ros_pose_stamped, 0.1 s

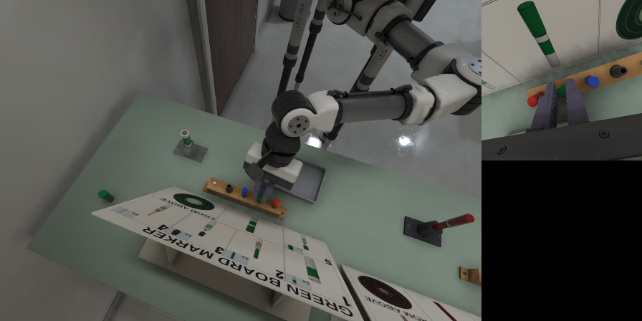R 784 47 90, 40 3 -91, 7 -100 0, 12. Camera 974 95 644, -39 -22 -89, -52 86 2
pose: {position: {x: 0.7841, y: 0.0470, z: 0.0899}, orientation: {x: -0.978, y: -0.035, z: -0.207, w: 0.007}}
gripper: {position: 0.0124}

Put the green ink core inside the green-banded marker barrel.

pose: {position: {x: 0.7841, y: 0.0469, z: 0.0939}, orientation: {x: -0.978, y: -0.035, z: -0.207, w: 0.007}}
gripper: {position: 0.0095}
